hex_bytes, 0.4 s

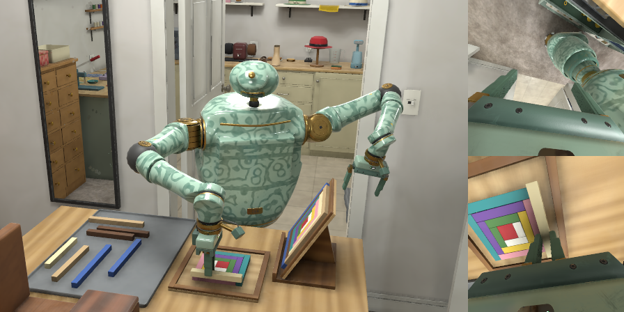R -53 749 1189, 0 100 0, -20 0 -98, 16. L 468 695 1643, -19 96 19, -98 -19 0, 110. Base. Camera 806, 1 33 94, 100 -2 0

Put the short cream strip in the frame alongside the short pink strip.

7F0818838800800800E9F800800800800800800000800800800
